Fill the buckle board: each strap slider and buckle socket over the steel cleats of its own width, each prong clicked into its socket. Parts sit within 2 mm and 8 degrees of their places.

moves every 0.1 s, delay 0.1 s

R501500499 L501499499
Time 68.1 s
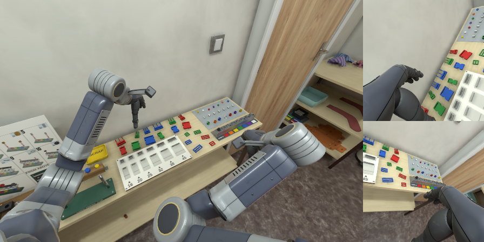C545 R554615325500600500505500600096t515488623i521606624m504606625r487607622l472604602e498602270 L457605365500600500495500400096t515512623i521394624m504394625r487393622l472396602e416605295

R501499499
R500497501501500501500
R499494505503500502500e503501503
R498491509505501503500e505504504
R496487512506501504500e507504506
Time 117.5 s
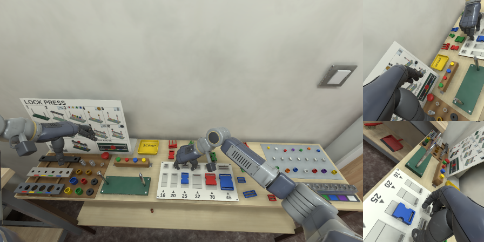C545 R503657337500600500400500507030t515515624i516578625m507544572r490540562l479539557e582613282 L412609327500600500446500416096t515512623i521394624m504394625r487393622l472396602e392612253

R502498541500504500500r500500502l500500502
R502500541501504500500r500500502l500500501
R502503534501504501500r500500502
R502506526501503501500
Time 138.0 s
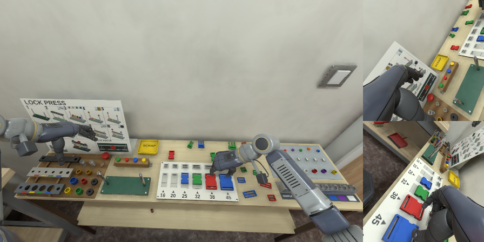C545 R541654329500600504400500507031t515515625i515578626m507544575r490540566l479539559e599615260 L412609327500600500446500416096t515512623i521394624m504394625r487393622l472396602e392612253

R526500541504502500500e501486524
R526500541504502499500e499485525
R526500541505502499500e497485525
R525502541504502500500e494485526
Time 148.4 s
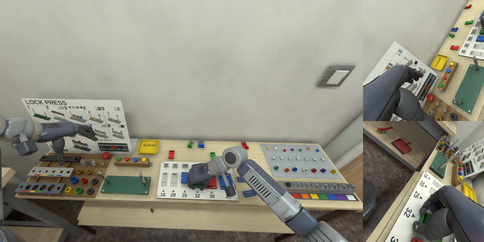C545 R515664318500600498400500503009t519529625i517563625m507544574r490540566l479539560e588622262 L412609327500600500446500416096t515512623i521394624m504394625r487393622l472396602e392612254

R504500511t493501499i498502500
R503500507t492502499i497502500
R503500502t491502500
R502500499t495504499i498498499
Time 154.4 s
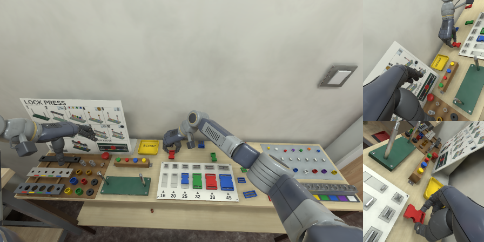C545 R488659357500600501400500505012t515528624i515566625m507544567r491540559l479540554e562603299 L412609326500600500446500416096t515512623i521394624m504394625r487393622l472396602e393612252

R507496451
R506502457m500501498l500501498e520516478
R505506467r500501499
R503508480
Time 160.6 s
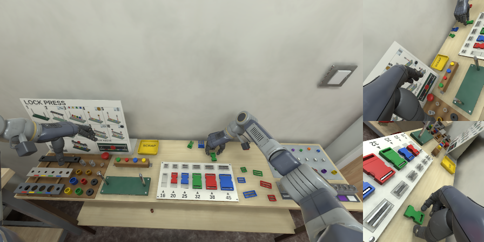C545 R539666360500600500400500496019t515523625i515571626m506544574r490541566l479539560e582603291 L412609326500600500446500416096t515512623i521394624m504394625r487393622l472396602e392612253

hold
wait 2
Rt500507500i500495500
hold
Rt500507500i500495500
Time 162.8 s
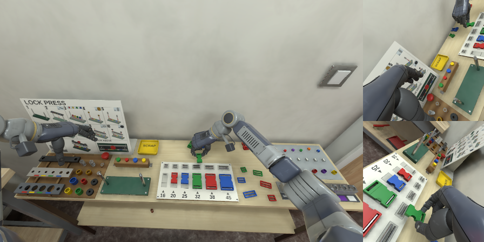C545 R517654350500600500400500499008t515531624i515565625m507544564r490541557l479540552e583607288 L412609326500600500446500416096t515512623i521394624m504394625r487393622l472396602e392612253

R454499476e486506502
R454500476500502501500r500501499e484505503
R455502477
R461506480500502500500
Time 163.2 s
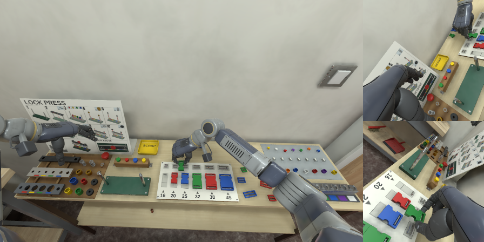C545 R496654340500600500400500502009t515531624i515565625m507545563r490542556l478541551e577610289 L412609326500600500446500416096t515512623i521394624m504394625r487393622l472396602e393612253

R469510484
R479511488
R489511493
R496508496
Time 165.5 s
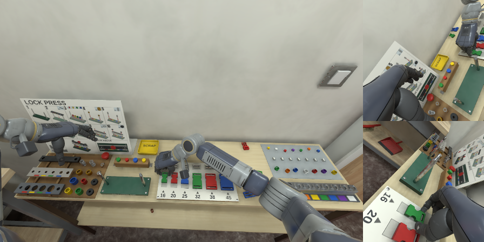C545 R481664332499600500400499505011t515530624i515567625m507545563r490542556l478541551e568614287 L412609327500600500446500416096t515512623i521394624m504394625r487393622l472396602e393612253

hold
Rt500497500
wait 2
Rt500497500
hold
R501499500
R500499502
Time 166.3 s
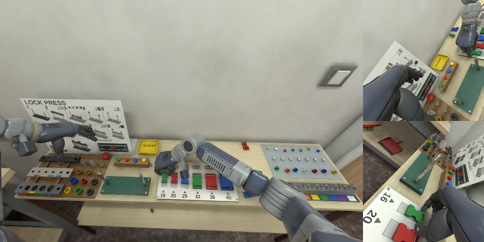C545 R481664332499600500400499505014t515528623i515569625m507545563r490542556l478541551e568614287 L412609327500600500446500416096t515512623i521394624m504394625r487393622l472396602e393612253

R500499504t500497501
R501498506t500497501i500499500
R501497507
R501495506
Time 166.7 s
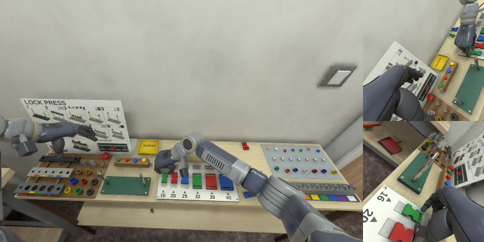C545 R480664334499600500400499505016t515526624i515569625m507545563r490542556l478541551e568614289 L412609327500600500446500416096t515512623i521394624m504394625r487393622l472396602e393612253

R501489502
R506485503501500500500m500499502r500499501l500499501e505492506
R514482509502500500500i500501500m500499505r500497503l501498503
R523484517503500500500m500498507r500498506l500498505
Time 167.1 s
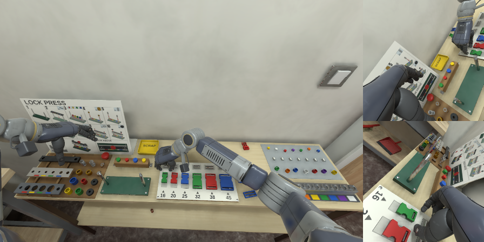C545 R481660337500600500400500505017t515524624i515568625m507545563r490542556l478541551e568611291 L412609326500600500446500416096t515512623i521394624m504394625r487393622l472396602e393612253

R532489525503500500500m500499507
R538493529504500500500m500501504r500500503l500500502
R540497530504500500500m500501503r500500502l501500502
R539499530504500499500m500500502r500500502
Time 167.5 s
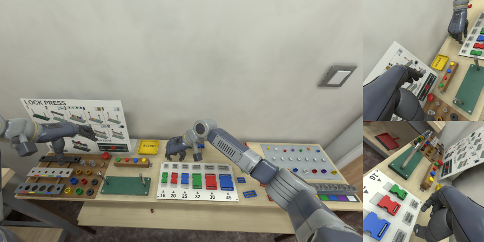C545 R494655347500600505400499505017t515524624i515569625m507543571r490540562l478539556e574609291 L412609327500600500446500416096t515512623i521394624m504394625r487393622l472396602e393612253

R539500530505500499500m500500502r500500502
R539501530505500500500m500500502r500500502l500500502e509491504
R539503529505501500500r500500502
R535505527504501500500
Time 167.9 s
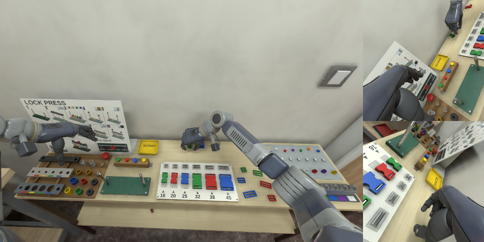C545 R511655361500599512400499505017t515524624i515569625m507544573r490540564l479539558e578605292 L412609326500600500446500416096t515512623i521394624m504394625r487393622l472396602e393612253

R528509521503500500500
R520511514503500499500
R512511508
R506507504501500500500
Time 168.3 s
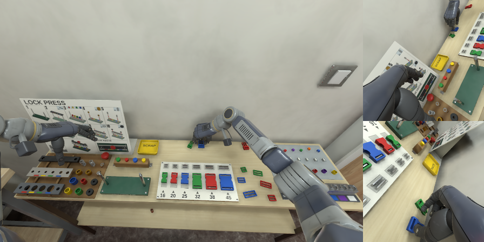C545 R524659371501599517400500506017t515524625i515569625m507544574r490540566l478539559e578603293 L412609326500600500446500416096t515512623i521394624m504394625r487393622l472396602e392612253

hold
hold
hold
hold
R501500498t500495500i500505500
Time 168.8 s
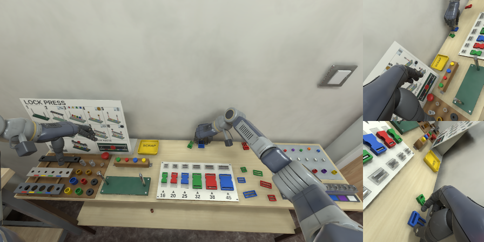C545 R525661373501598517400500506017t515524625i515569625m507544574r490540566l478539559e577603294 L412609326500600500446500416096t515512623i521394624m504394625r487393622l472396602e392612253

R501501498
R501504499
R500507499i500502500
R500509499
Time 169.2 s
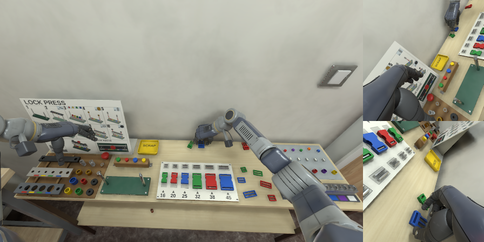C545 R526662373501598517400500506024t515520625i515574625m507544574r490540566l478539559e577604294 L412609326500600500446500416096t515512623i521394624m504394625r487393622l472396602e392612253

R501509499
R500506499
R500504499
hold
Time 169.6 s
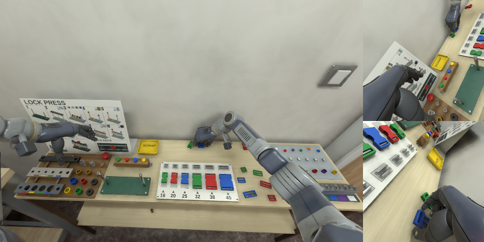C545 R525666373501599517400500506025t515519624i515575625m507544574r490540566l478539559e575605294 L412609326500600500446500416096t515512623i521394624m504394625r487393622l472396602e392612253

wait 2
Rt500506500i500495500
hold
Ri500495500
Rt500505500i500495500
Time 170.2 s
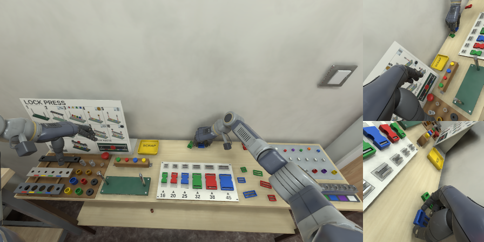C545 R525666373501598517400500506019t515523625i515571625m507544574r490540566l478539559e575605294 L412609326500600500446500416096t515512623i521394624m504394625r487393622l472396602e392612253

Rt500501500i500498500
Rt501506499i501494499m500500499r500500499
Rt501511497i501489497m500500497r500500497l501500498
Rt501515496i502486496
R501498499t501514496m500500497r500500497l501501497
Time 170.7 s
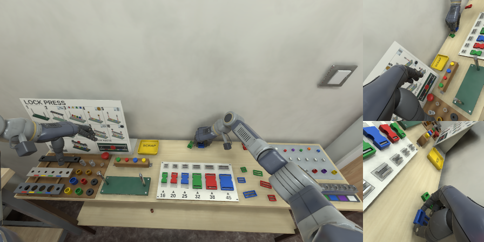C545 R525666373501598517400500506016t515526625i515569625m507544573r490540565l479539559e575605294 L412609326500600500446500416096t515512623i521394624m504394625r487393622l472396602e392612253

R501494499t501515496i502485496m500500497r500500497
R500488496m500500497l501500498
R498482490m500500497r500500497l500500498
R494479481e516501491
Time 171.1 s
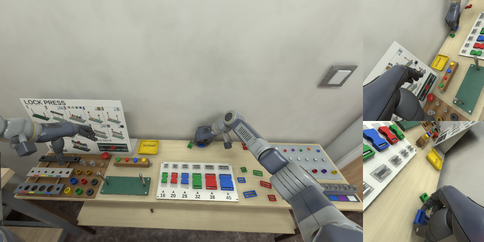C545 R525664372501598517400500506015t515526624i515569625m507544569r490540561l479540555e576605293 L412609326500600500446500416096t515512623i521394624m504394625r487393622l472396602e392612253

R490479469m500500497r500501497l500500498
R486483458500499500500
R484489453m500500497l500501498
R482494451r499501498
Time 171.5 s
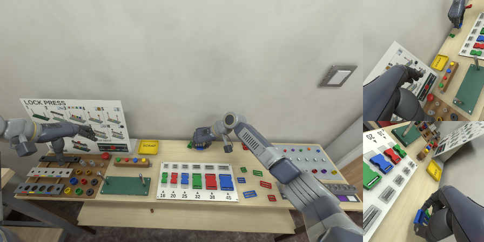C545 R521656360501598518400500505015t515526624i515569625m507544566r491541558l479540553e584608286 L412609326500600500446500416096t515512623i521394624m504394625r487393622l472396602e392612253

R482498450e507517474
R482499449m500501498r499501499l500501499e505516474
R482500450e501517473
R482501450e498517472
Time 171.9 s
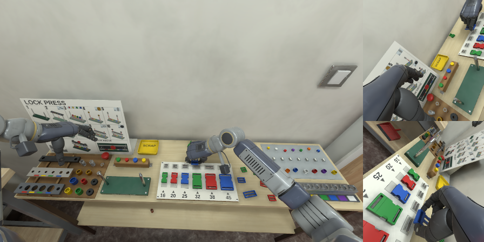C545 R513654338501598518400500505015t515526624i515569625m507544563r490541556l478541552e587616273 L412609327500600500446500416096t515512623i521394624m504394625r487393622l472396602e392612253

R483502450r500502499
R485505456
R488510465
R492512476499499500500
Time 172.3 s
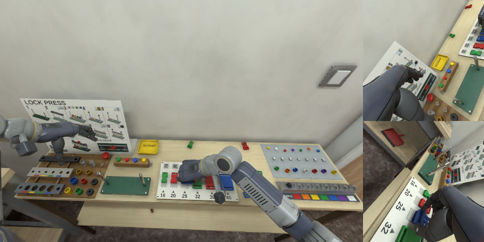C545 R505655318501598518400500505016t515526624i515569625m507545562r490543556l478541551e585624260 L412609327500600500446500416096t515512623i521394624m504394625r487393622l472396602e392612253

R496511487
R498508494
hold
hold
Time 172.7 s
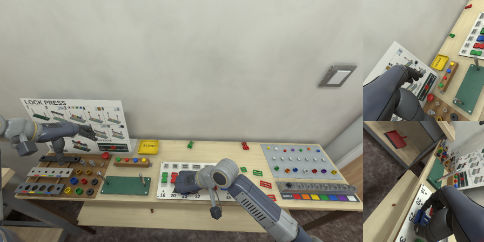C545 R502660311500598517400500504016t515526624i515569625m507545562r490543556l478541551e583627254 L412609327500600500446500416096t515512623i521394624m504394625r487393622l472396602e393612253

hold
R502504499
R502508499
R501508500
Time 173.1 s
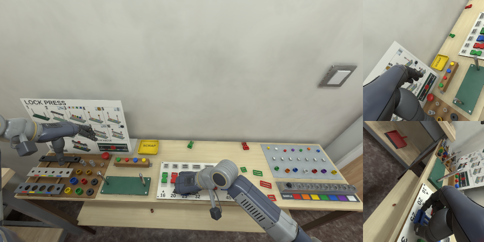C545 R502662311501599517400500504016t515526624i515569625m507545562r490543556l478541551e583627253 L412609327500600500446500416096t515512623i521394624m504394625r487393622l472396602e393612253

R500506500
R500504502
R501501505
R501500507
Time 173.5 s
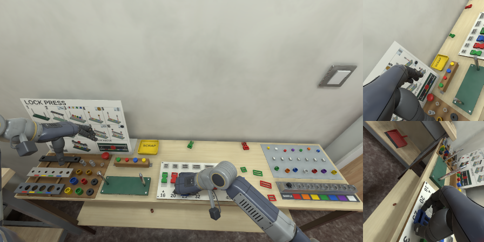C545 R502664312501599517400500504016t515526624i515569625m507545562r490543556l478541551e583628253 L412609327500600500446500416096t515512623i521394624m504394625r487393622l472396602e393612253

R501500507
R501499504501500501500
hold
hold
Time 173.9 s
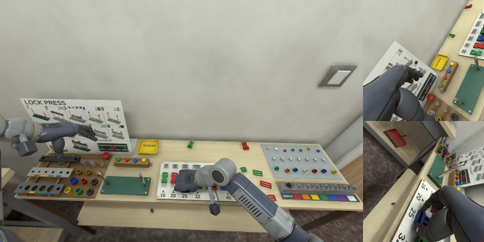C545 R502664314500598518400499504016t515526624i515569625m507545562r490543556l478541551e583627255 L412609327500600500446500416096t515512623i521394624m504394625r487393622l472396602e393612253

R501500499500500500500t501511498i502489498
R501500500t500504499i500496499
Rt500499500i500501500
Rt500498500i500502500
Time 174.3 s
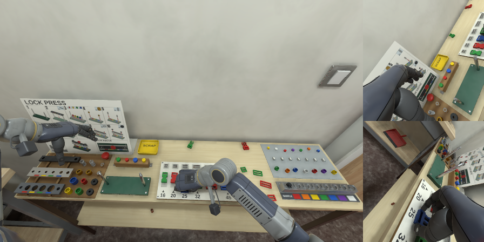C545 R502664315500598518400499504017t515525624i515569625m507545562r490543556l478541551e583627255 L412609327500600500446500416096t515512623i521394624m504394625r487393622l472396602e393612253

Rt500497500i500503500
R501499497499500500500t500497500i500503500
R500499494496500500500t500497500
R500499491494500500500t500497500i500501500m500499503r500499502l500499501
R501500490492500500500m500498507r500496503l501497503
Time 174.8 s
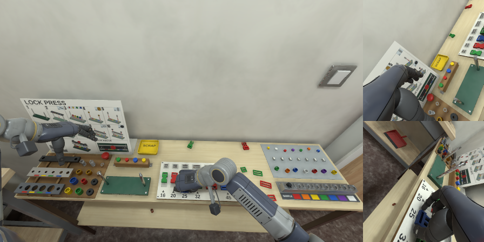C545 R502664314500599515400499504022t515522624i515573625m507545562r490543556l478541551e583627255 L412609327500600500446500416096t515512623i521394624m504394625r487393622l472396602e393612253

R500500490492499500500m500499509r500499505l501498505
R500500493495499500500r500499504
Rm499501505r500500506
R501499499r500499505l500500502
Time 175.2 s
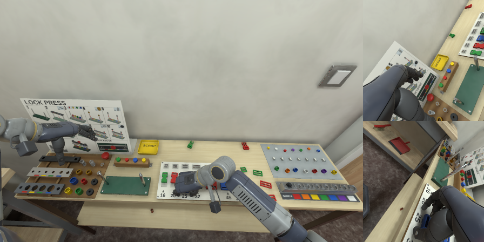C545 R502664310500600505400500503023t515520624i515574625m507543571r490541560l479539555e583627257 L412609327500600500446500416096t515512623i521394624m504394625r487393622l472396602e393612253

hold
Rt501504500i500496500m500500501r500500502l500500503
Rt501505500i500495500
R501500499499500500500t500505500i500495500
